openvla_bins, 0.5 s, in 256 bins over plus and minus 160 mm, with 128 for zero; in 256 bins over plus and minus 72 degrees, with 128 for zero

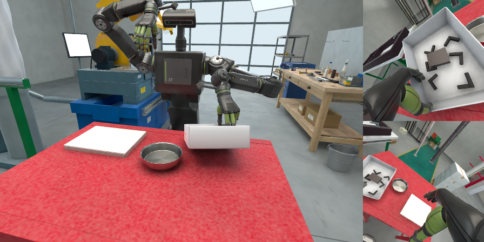R -135 -323 851, -2 93 37, -22 35 -91, 96, tips 15 -12 123, 21 106 124, 4 106 125, -13 107 122, -28 104 102. L 181 29 839, -2 93 36, -27 -35 89, 63, tips 15 -14 125, 24 -92 125, 8 -92 125, -9 -40 66, -22 -39 59. Camera 399, 1 -93 -36

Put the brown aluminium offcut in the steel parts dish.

128 127 129 128 128 128 255 128 128 128 128 128 128 128 128 128 128 128 128 128 128 128 122 119 153 131 125 128 227 128 131 127 128 128 128 128 127 128 128 128 128 128 128 128
